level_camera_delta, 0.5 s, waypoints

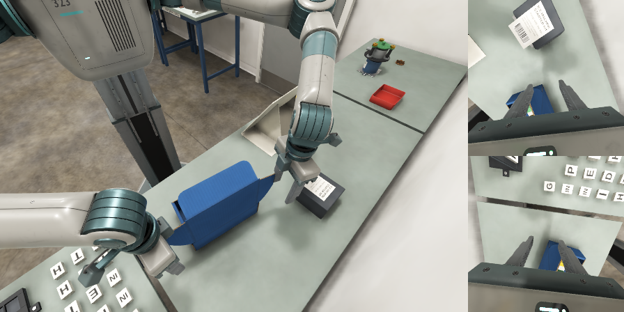R -160 552 130, 5 100 3, -68 1 73, 66. L 144 553 317, -5 100 -3, 35 -1 -94, 68. Base. Camera 723, -1 78 63, 100 1 0

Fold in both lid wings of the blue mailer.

R515500560500501500499 L440500510500499501498 B500500500
